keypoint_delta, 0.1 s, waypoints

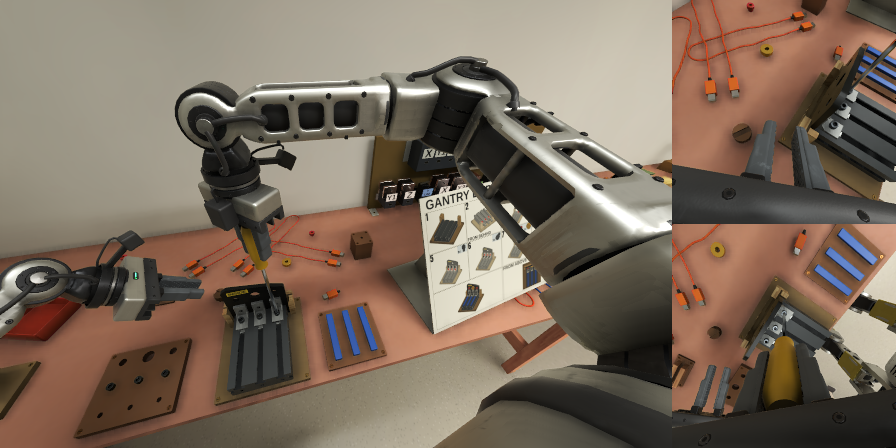R -134 277 264, 1 100 -2, 87 -1 -50, 25. L -297 408 273, 58 70 42, 58 1 -81, 18. Base. Camera 539, 0 64 77, 100 0 0

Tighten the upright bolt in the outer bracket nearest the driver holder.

R499502500521499513478500497 L499501500501499501501498501 B500500500
